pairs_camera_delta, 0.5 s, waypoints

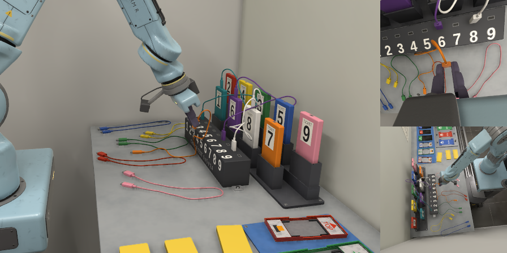R 5 -18 974, 39 82 42, 31 31 -90, 14. Base. Camera 1212, 3 -95 -31

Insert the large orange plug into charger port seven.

position x=+50 y=+0 z=-11 rotation rx=+4.6 ry=+6.3 rz=-12.5 grip=-13 | base forward=+0 left=+0 turn_left=+0.0
